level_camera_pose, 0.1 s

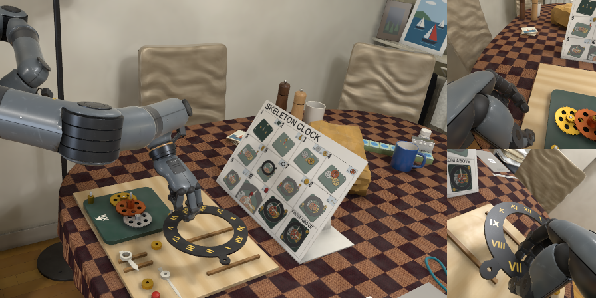R -26 626 917, 4 100 -1, 70 -4 -71, 25, tips 16 27 123, 26 69 124, 6 68 125, -13 42 57. L -321 583 1088, 45 84 -29, -39 -11 -91, 13, tips 16 -26 123, 25 -67 125, 6 -43 74, -13 -40 67. Base. Camera 736, 5 44 90, 99 -11 0
R493657479504600499570496429025t500500500i500500500m500500500r500500500 L420646522545584471461489409013t500500500i500500500m500500500r500500500 B500500500

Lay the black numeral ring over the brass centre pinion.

R492655481505600498558495419011t505533487i499484495m500482492r500499501 L420646522545584471460489409014i499500500
